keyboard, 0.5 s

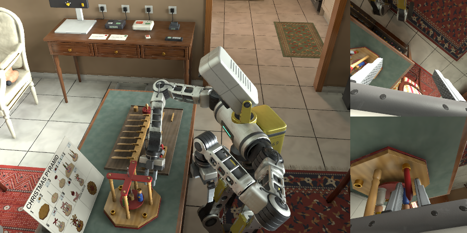R -137 1211 1104, -12 86 -49, 97 0 -24, 25. L 85 946 843, 0 100 0, 32 0 -95, 110. Base. Camera 2097, -1 60 80, 100 2 0

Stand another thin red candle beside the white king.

R> d7 r59 w28 q1 z5
